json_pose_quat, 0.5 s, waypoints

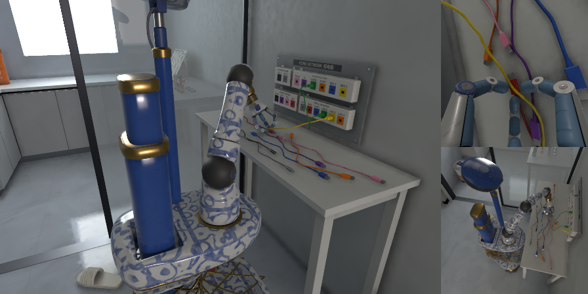R 452 292 18, 36 -50 -79, -45 65 -61, 23, tips 0 -19 133, 17 10 133, -17 10 133. Base. Camera -255 -726 443, 37 84 -39, 91 -41 -1
{"arm": {"position": [0.452, 0.292, 0.018], "rotation": [0.100, -0.286, 0.901, -0.309], "gripper": 0.023, "thumb": [0.000, -0.019, 0.133], "index": [0.017, 0.010, 0.133], "middle": [-0.017, 0.010, 0.133]}, "base": [0.000, 0.000, 0.000]}

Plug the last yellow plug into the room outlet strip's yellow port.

{"arm": {"gripper": 0.004, "thumb": [0.000, -0.011, 0.133], "index": [0.008, 0.004, 0.133], "middle": [-0.008, 0.004, 0.133]}}
